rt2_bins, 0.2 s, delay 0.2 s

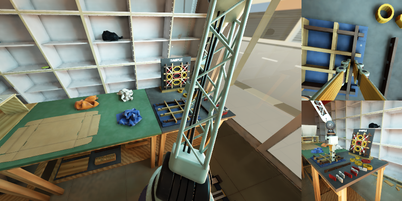R 244 -618 44, -1 0 -100, -56 -83 1, 11. Base. Camera 37 145 651, 52 -60 -61, -75 -66 0

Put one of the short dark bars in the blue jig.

0 128 128 128 128 128 128 225 128 128 128
